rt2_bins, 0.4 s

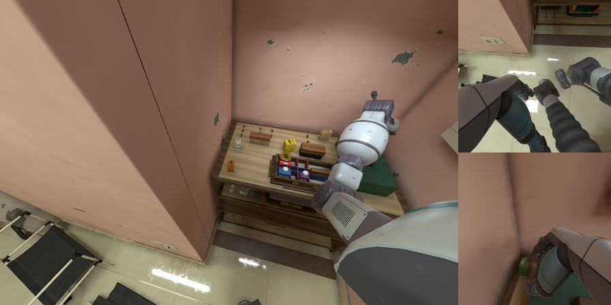R 514 -974 909, 38 -31 -87, -63 -77 0, 55, tips 21 20 153, 34 96 154, 9 96 155. L 74 144 674, -78 -5 -63, -63 -3 78, 119, tips 21 14 152, 30 -130 154, 6 -130 154. Base. Camera 169 -28 1476, 62 -24 -75, -36 -93 0

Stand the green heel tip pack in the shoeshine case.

0 135 80 108 120 117 132 136 128 128 128 128 128 128 128 128 128 128 128 128 128 128 128 0 128 128 128 128 128 128 128 128 128 128 128 128
